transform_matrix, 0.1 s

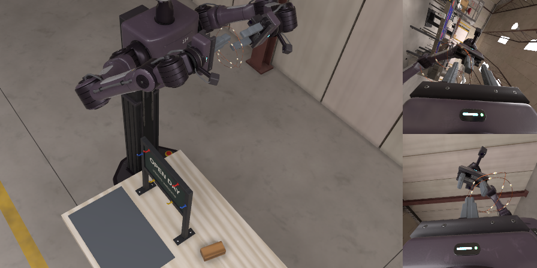R 492 -190 820, 0 100 0, 0 0 -100, 0. L 517 -153 810, -10 -99 4, 40 0 91, 54. Camera 1046 -976 1516, -39 52 -76, 73 67 8
right matrix: 1.000 -0.003 0.000 0.492 0.000 0.002 1.000 -0.190 -0.003 -1.000 0.002 0.820; gripper: 0.000
left matrix: 0.909 0.404 -0.100 0.517 -0.110 0.000 -0.994 -0.153 -0.402 0.915 0.044 0.810; gripper: 0.054

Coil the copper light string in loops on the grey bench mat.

right matrix: 1.000 -0.002 0.000 0.493 0.000 0.002 1.000 -0.215 -0.002 -1.000 0.002 0.816
left matrix: 0.909 0.406 -0.099 0.518 -0.109 0.001 -0.994 -0.134 -0.403 0.914 0.045 0.810
